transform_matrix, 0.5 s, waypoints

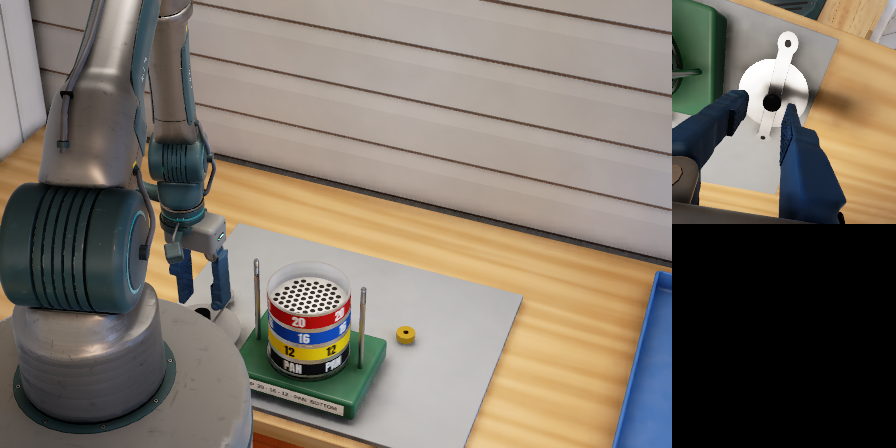R 477 -28 89, -1 0 -100, 35 94 -1, 44. Base. Camera -833 -267 1203, 80 1 -60, 3 -100 2
matrix: -0.937 0.349 -0.011 0.477 0.349 0.937 -0.003 -0.028 0.009 -0.007 -1.000 0.089; gripper: 0.044
base: 0.000 0.000 0.000

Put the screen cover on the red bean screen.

matrix: -0.939 0.343 -0.006 0.477 0.343 0.939 0.002 -0.033 0.006 0.000 -1.000 0.046
